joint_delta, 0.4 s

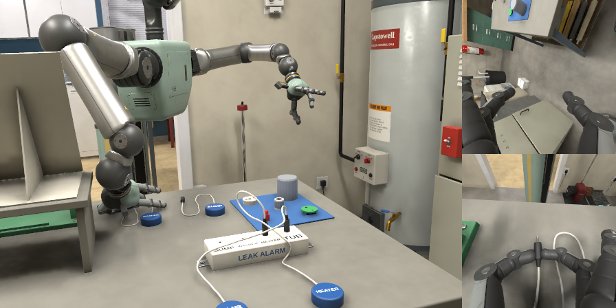R joints 1 108 -56 101 -60 54 45, 140 -477 5, -33 69 -64, 83 53 14, 7, tips 0 -14 128, 23 98 133, 0 10 130, -23 100 131. L joints 103 60 -101 115 -43 10 103, 573 124 180, 33 -62 -71, -54 50 -68, 80, tips 0 50 145, 23 -103 129, 0 -48 146, -23 -103 129. Torso joints 616. Base. Camera 694 -1408 391, -25 94 -23, 97 25 -4

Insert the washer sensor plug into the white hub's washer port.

R503509499507499504500493t500522483i500490507m500465466r500494505 L500500500500500500500501t500500500i500500500m500500500r500500500 B500500500
